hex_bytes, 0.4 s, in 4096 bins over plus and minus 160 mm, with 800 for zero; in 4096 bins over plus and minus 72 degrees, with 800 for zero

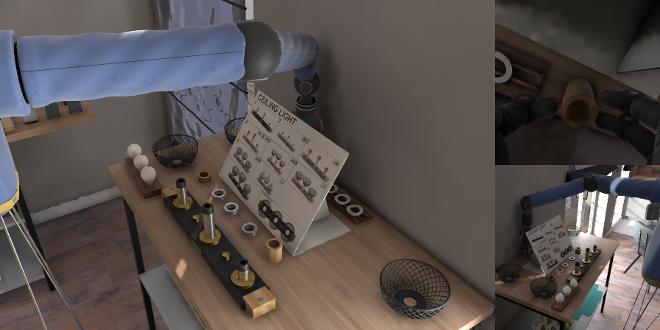R 161 823 1259, 0 100 0, -78 0 63, 44, tips 0 -34 159, 15 32 160, -15 32 160. Base. Camera 877, -1 55 83, 100 2 0

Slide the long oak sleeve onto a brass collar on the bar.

8057FE801800800800C6A80084C8008007C48028007C2800800800800
